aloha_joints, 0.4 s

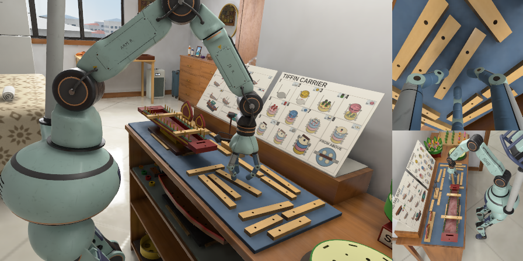R joints 27 37 103 6 34 -43, 434 -230 48, 0 0 -100, 98 20 0, 41, tips 0 -28 147, 24 15 147, -25 14 147. Torso joints 289. Base. Camera -144 -860 501, 49 80 -34, 86 -50 7
[0.469, 0.642, 1.793, 0.097, 0.596, -0.743, 0.29, 0.000, -0.028, 0.147, 0.024, 0.015, 0.147, -0.025, 0.014, 0.147, 0.289, 0.000, 0.000, 0.000]

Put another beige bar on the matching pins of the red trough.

[0.466, 0.650, 1.796, 0.097, 0.582, -0.741, 0.32, 0.000, -0.032, 0.147, 0.027, 0.016, 0.147, -0.028, 0.016, 0.147, 0.289, 0.000, 0.000, 0.000]
